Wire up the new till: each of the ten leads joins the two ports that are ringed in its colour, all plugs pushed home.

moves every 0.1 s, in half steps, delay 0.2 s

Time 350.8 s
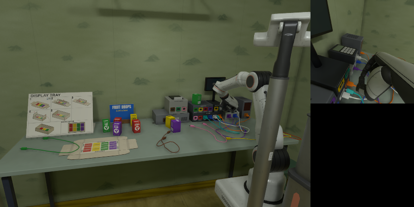C515 R638616611494590542599501514000t528557652i527574652m509564588r486562578l468560571e621531476

Rt497501503i499500504r500496515
Rt498502502l501498510
R498498487500504500500t499494500i499507500m500500503r500500503
R491500464500510500500t500488501i499512499m500500501
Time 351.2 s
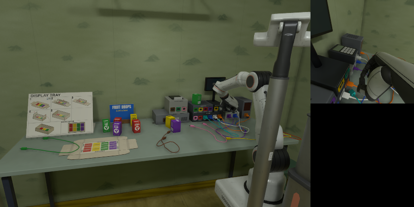C515 R638616611494590542599501514000t524556655i526576657m509561604r486557592l470555584e621531476

R481506442499518498500t500489499
R471522426499526498500t500494500i499506500
R466532425499528498500
R469538436498526501500
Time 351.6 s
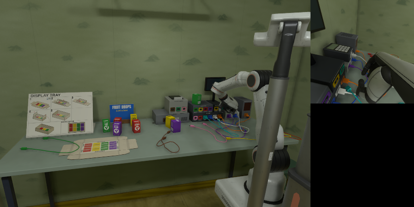C515 R636617602498590543600500504007t524546655i525587657m509561605r486557593l470555584e620530472

R477534450498520501500
R484526462498514501500
R491516474497510500500
R495506486
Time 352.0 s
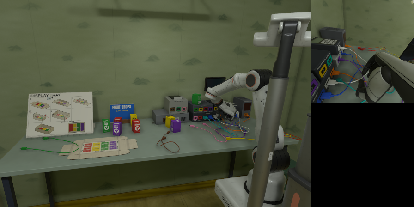C515 R630624590506590543599500487008t524545655i525587656m509561605r486557593l470555584e617529469

R499502496
hold
hold
R491500514498504501500t500502500i500499500
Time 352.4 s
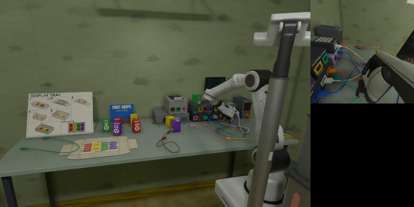C515 R629626587508591542599499483008t524545655i525587657m509561605r486557593l470555584e616529470

R482504529498508501500t501506498i501495498m500500498r500500499l500500499
R476510538498510501500t500503500i500498500m500501500r500500501l500500501
R477512540501510502500t501505498i501496498m500500499r500500499l500500499
R483522531501508502500t501509496i501492496m500500496r500501496l501501497
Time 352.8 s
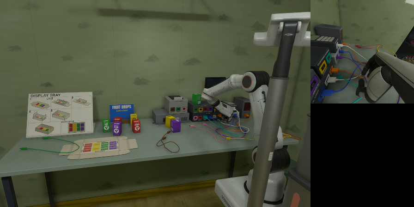C515 R627627592509591540598500479003t525549654i526585656m509561604r486557593l470555584e615531474

R489530518t500499500i500499500m500500501r500501500l501500500
R494530509t500502499i500496499m500500499r500500499l500500499
R496522505t499494503i499505503m500500503r500500503l500500502
R498512501m500501502l500500501
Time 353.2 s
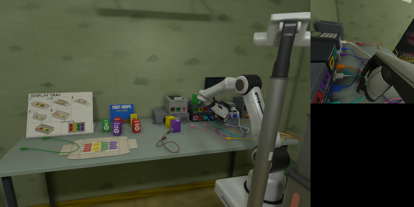C515 R623632598510591540597500474000t525553652i526581654m509561603r486558592l470556583e612537483

Rr500500502
R502498499500500500500
hold
hold
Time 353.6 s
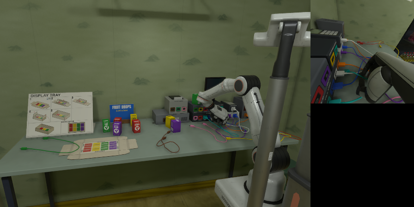C515 R623635598510591540597500475003t524549654i525585656m509562605r486557594l470556584e611538485

Rt500504500i500498500
Rt500506500i500495500
hold
Rt500504500i501495500
Ri501495500
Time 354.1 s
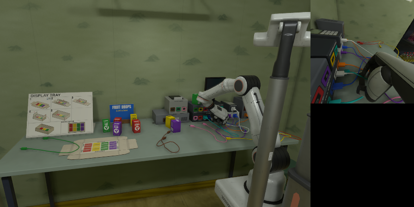C515 R623635598510591540597500475000t524553654i526582657m509562605r486557594l470556584e611538485

Rt500503500i501495500
Rt500503500i500495500
Rt500504500i500495500
Rt500505500i501494499
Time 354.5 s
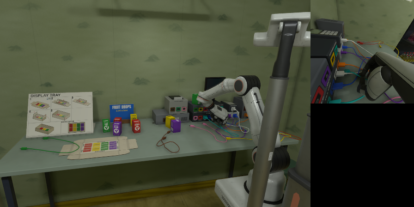C515 R623635598510591540597500475000t524556655i527577657m509562605r486557594l470556584e611538485

Rt500506499i500497499
Rt501507496i502493496m500500499r500500499l500500499
Rt501512493i502487492m500499495r500500496l501500496
Rt502516490i503482489
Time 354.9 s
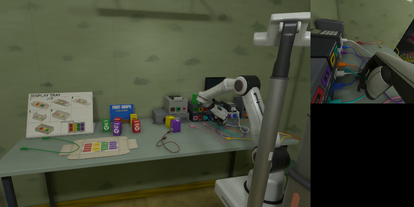C515 R623635598510591540597500475000t524558656i526576659m509562605r486557594l470556584e611538485

Rm500500495r500500496l501501496
Ri503484490m500500495r500500496l501501496
Rr500500496
Rm500500496r500501496l500501497
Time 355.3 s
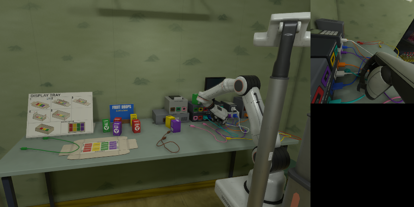C515 R623635598510591540597500475000t526558655i528574657m509562599r486557589l470556580e611538485

Rm500500496r500501496l500501497
Rm500500496r500501496l500501497
Rm500500496r499501496l500501497
Rm500501497
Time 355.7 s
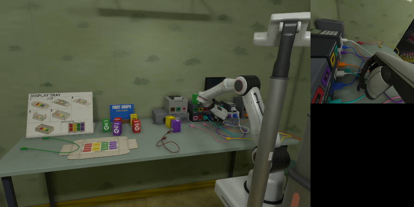C515 R623635598510591540597500475000t526558655i529574657m509562594r486558584l470558576e611538485

R500494497r499502498l500501498
R500476493500494500500m500502498r500502498
R496454488500486500500l500501499
R491440482500476500500r500502499
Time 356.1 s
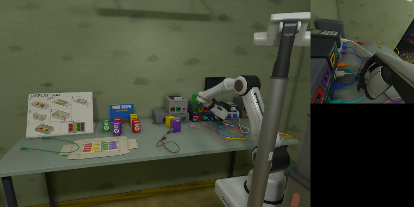C515 R623634598510591540597500475000t526558655i529574657m509563590r486559581l469559573e611538485

R487438477500470500500
R483448475500466500500
R479460473500464500500
R477468473501464502500
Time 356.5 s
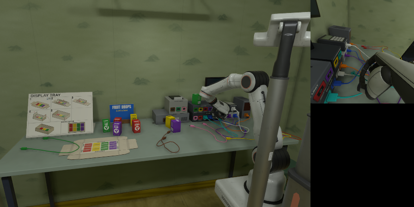C515 R620622594502591541600500494000t525559655i529574657m509564589r486561579l469560572e614531474

R477472473501466502500
R470482470500466500500
R462494466500464500500
R458504464501464502500
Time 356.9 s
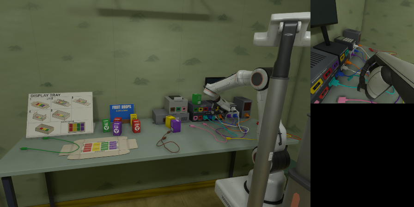C515 R614616589491591540598500521000t525559655i529574657m509564589r486561579l469560572e618526460

R457506463501464502500
R454508462500464500500
R454508462500464500500
R454508462500464503500
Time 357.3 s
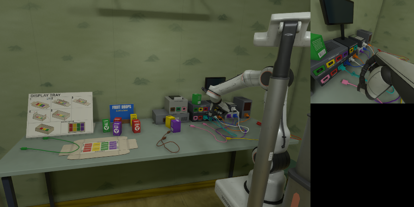C515 R604617581480591537588500547000t525559655i529574657m509564589r486561579l469560572e622523448

R454508462500464503500
R456512466498462501500
R459518469498462501500
R463522471501464502500
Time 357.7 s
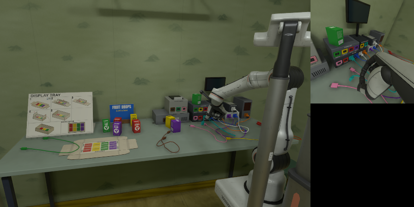C515 R593619573471591530572500569000t525559655i529574657m509564589r486561579l469560572e625522439

R465524474500466503500
R470524477500470503500
R475522481498474501500
R479516483498478501500
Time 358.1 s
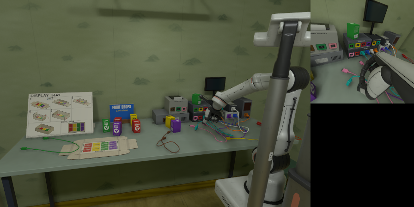C515 R585623567465591522554500584000t525559655i529574657m509564589r486561579l469560572e627523434

R486510488501484502500
R494504495501492502500
R499502498
hold
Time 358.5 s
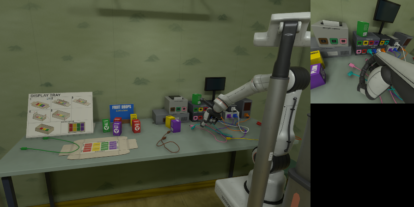C515 R580627563461591516539500592000t525559655i529574657m509564589r486561579l469560572e627523434

hold
hold
R496514491500496500500
R492528483499492498500
R504536482499492498500
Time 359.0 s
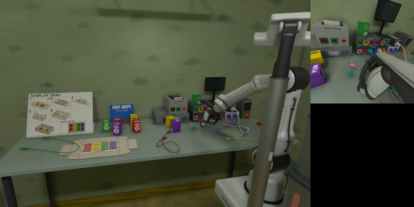C515 R579627563461591516538501592000t525559655i529574657m509564589r486561579l469560572e627523434

R519532485
R531532484
R532528486
R532524489
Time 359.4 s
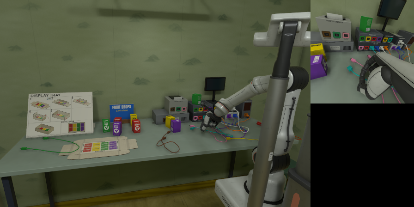C515 R580634559461591513534501594000t525559655i529574657m509564589r486561579l469560572e626523435

R526518491
R516510495500500500500
R506502498
hold
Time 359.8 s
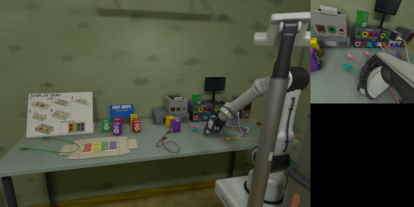C515 R586640557460591513534501594000t525559655i529574657m509564589r486561579l469560572e626523434

hold
hold
Rt501512493i501487492m500500501r500500501l501499501
Rt500500497i500498495m500498507r500497504l502497504
Rt499487500i498514499m500498512r500496510l501498507
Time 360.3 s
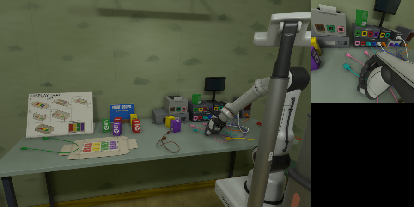C515 R587640556460591513534501594000t525559655i529574657m509564589r486561579l469560572e626523434

Rt500482502i498519500m500499509r500497512l501498507
Rt500481502i496520501m499500509
Rt500491500i498509500m499500506l500499502
Rt500496499i499502500r500500502l500500502
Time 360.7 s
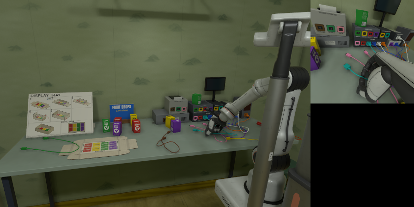C515 R587640556460591513534501594000t524552654i527581655m509562598r486558587l470557577e626523434

Rt500500499i500498500m500500502l500500502
Rt500501500l500500502
Rl500500502
R500498500i500499500
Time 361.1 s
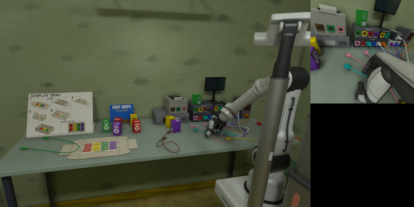C515 R587640556460591513534501594018t524539654i524594656m509561605r486557594l469556582e626523434

R500494500l501499502
R502488499
R502478499
R496476498500502500500
R489480498500508500500
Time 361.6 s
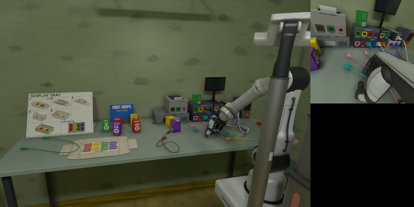C515 R587639556460591513534501594017t524540655i524594656m509561605r486557594l470555585e626523433

R487484502502514499500
R486484505502514499500
R485484507502514499500
R482488506502516499500
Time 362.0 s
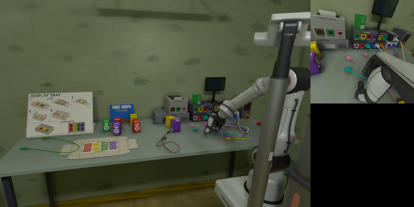C515 R585635557462591516539500592016t524540655i524594656m509561605r486557594l470555585e627523431

R478490507503520498500
R475492507503522498500
R473492508504522499500
R472496506503522500500
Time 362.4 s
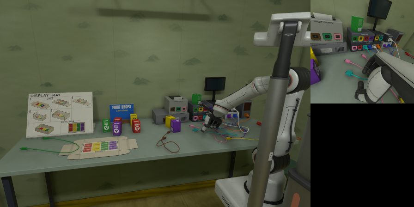C515 R582632558465591522551498586016t524540655i524594656m509561605r486557594l470555585e628523432

R470500507502524499500
R478502504502518499500
R490500503502508499500
hold
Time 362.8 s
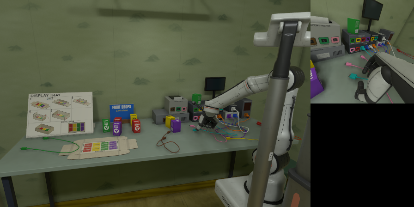C515 R576631561471591530565495576016t524540655i524594656m509561605r486557594l470555585e624522439

hold
hold
hold
R502500499
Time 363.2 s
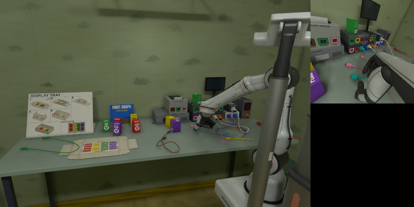C515 R575631561473591532568494573016t524540655i524594656m509561605r486557594l470555585e623523441

R502502499
hold
hold
R501498502499500498500
R499498508492502493500
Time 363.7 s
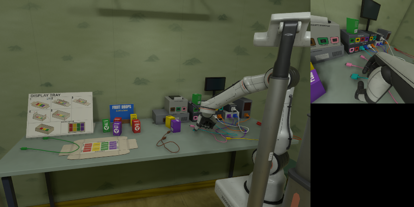C515 R575632561473591532568494574016t524540655i524594656m509561605r486557594l470555585e623523441

R495500516483504485500
R490504520480506480500
R489506521479506479500
R490510520480504480500
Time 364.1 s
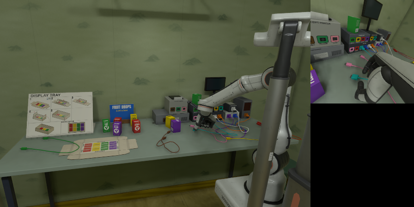C515 R575632563479594527568495573016t524540655i524594656m509561605r486557594l470555585e620523445

R492514516482502483500
R497520510490502490500
R501522502
R503514498
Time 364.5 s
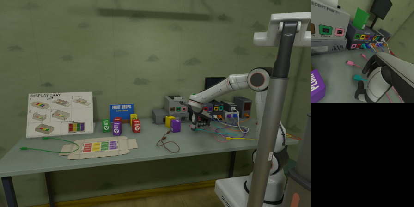C515 R573634566494599512570496571016t524540655i524594656m509561605r486557594l470555585e612526456

hold
hold
R500498500500500500500
hold
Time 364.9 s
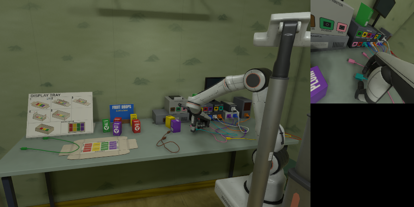C515 R573638566495599511570495571016t524540655i524594656m509561605r486557594l470555585e610527458

R502498499t500504500i501495500
hold
Rt500504500i500495500
Rt500503500i500495500
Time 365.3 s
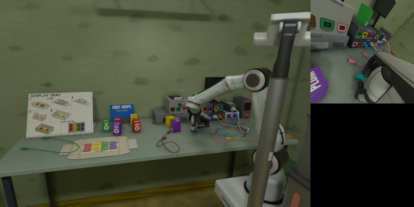C515 R573638566496599511570495571015t524540655i524593656m509561605r486557594l470555585e610527459

Ri500495500
Rt500502500i501495500
Rt500503500i501495500
Rt500504500i501494500
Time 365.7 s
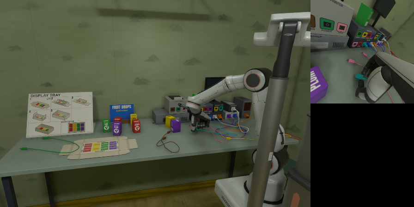C515 R573638566496599511570495571009t524545655i525588657m509561605r486557594l470555585e610527459

Rt500504497i500495497m500500499r500500499l500500499
Rt502514493i502487492m500500496r500500496l500501497
Rt503523487i504479486m500499495l501501496
Rt503524488i505477486m500500495r500500496l501501496
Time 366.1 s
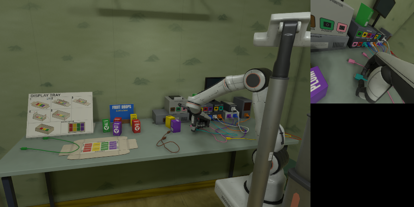C515 R573638566496599511570495571005t524546656i526583658m509561605r486557594l470555585e610527459

Rt503526488i504475485m500500495r500500496l501501496
Rt503525488m500500496r500500496
Rm500500496r500501496l501501497
Rm500500496r500501496l500501497
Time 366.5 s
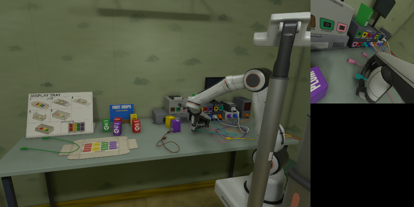C515 R573638566496599511570495571003t524548654i526583657m509561599r486557589l470557580e610527459

Rm500500496r499501496l500501497
Ri504474483m500500496r499501496l500501497
hold
Rm500501497r500502498l500501498
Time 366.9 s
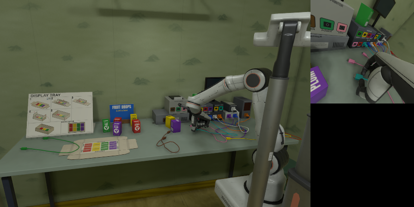C515 R573638566496599511570495571003t524548654i527583657m509561594r486558584l470558576e610527459

hold
Rt502513495i502486493m500501500r500501499
Rt500500499i500499500m500499502r500499501l500499501
Rt500499500i500501500
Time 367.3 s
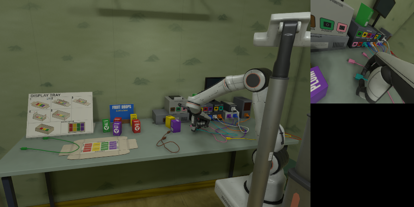C515 R573638566496599511570495571003t524548654i526583657m509562590r486559581l469559573e610527459

Rt500498500i501502500m500499501
Rt500498500i500502500l501500500
Rt500497500i500503500
Rt500496500i499505499m500500505r500499503l501500502
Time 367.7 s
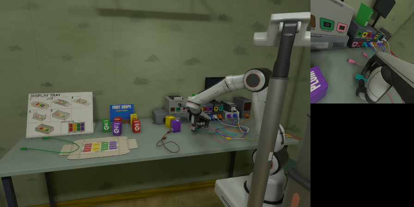C515 R573638566496599511570495571006t524546654i526585658m509561592r486558582l469558574e610527459

Rt500498500m500500509r500500505l500499502
Ri499502499m500500509r500499505l501497508
Rt500501500m500501508
Rm500500503r500500503l500500504
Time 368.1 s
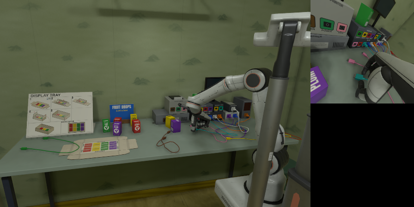C515 R573638566496599511570495571012t524543654i525590657m509561596r486558584l469558576e610527459

Rm500500503r500500503l500500503
Rm500501502
R503500498m500501502r500500503
R505502496r500500503l501500501
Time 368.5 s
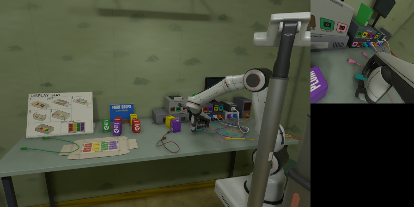C515 R573638566496599511570495571011t524543654i525590657m509561603r486557589l469556582e610527459

hold
Rr499500502
hold
hold
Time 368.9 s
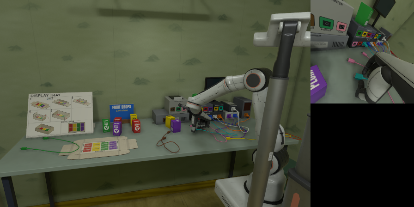C515 R573638566496599511570495571011t524543654i525590657m509562605r486557593l470556584e610526458

hold
Rt500502500i500497500
Rt500505500i500495500
hold
Ri501495500
Rt500498500i500499499
Rt501507496i502491495m500500498r500500498l500500499
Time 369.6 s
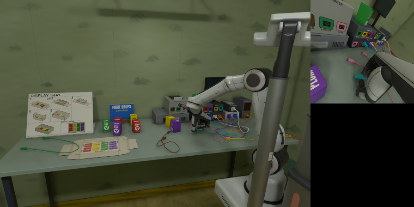C515 R573638566496599511570495571006t524547654i525587657m509562605r486557593l470556584e610526458

Rt502517491i503482490m500500495r500500496l500500496
Rt504524488i505477487r500500496l501500496
Rt503523489m500500495r500500496l501501496
Rt504525488i505477487m500500496r500501496l501501496
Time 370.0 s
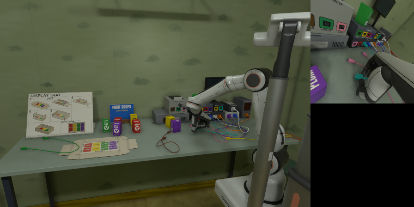C515 R573638566496599511570495571003t524548653i525584655m509562603r486557592l470556583e610526458

Rm500500496r500501496
Rm500500496r500501496l500501497
Rm500500496r500501496l500501497
Rm500500496r500501496l500501497
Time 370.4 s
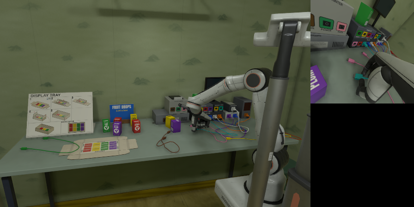C515 R573638566496599511570495571003t524549654i525584656m509562597r486557586l470557578e610526458

Rm500501496r500501497l500501497
Rt503519491i504482490m500501498
Rt501506497i501493497m500500501r500500501l500500501
Rt500499500i500501500m500499503
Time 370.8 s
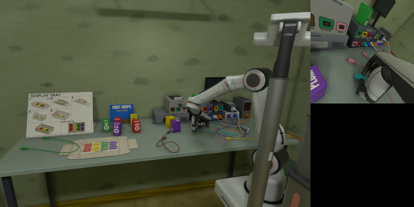C515 R573638566496599511570495571003t524549654i525584656m509562592r486558582l469558574e610526458

Rt500498500
Rt500498500i500502500
Rt500498500i500502500
Rt500497500i499504500
